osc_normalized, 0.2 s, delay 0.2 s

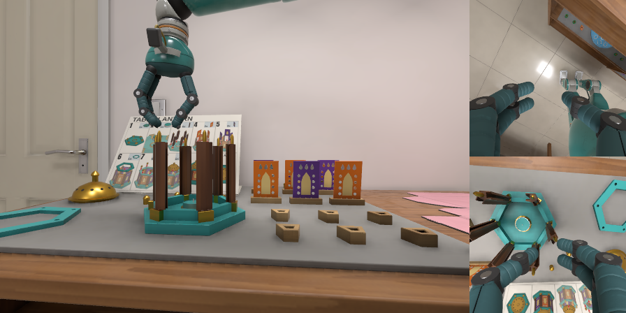R 593 -81 194, 2 8 -100, 41 91 8, 24, tips 0 -21 146, 12 20 146, -12 20 146. L 326 324 235, 0 0 -100, 0 -100 0, 35, tips 0 27 145, 12 -25 146, -12 -25 146. Base. Head -25 0. Camera 180 -37 122, 91 -42 0, -42 -91 0

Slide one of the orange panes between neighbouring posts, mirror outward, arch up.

[0.015, -0.236, -0.007, -0.028, -0.016, 0.376, 0.63, 0.000, 0.000, 0.000, 0.000, 0.000, 0.000, 0.000, 0.000, 0.000, 0.000, 0.000, 0.000, 0.000, 0.000, 0.000, 0.43, 0.000, 0.000, 0.000, 0.000, 0.000, 0.000, 0.000, 0.000, 0.000, 0.000, 0.000, 0.000, 0.000, 0.000]
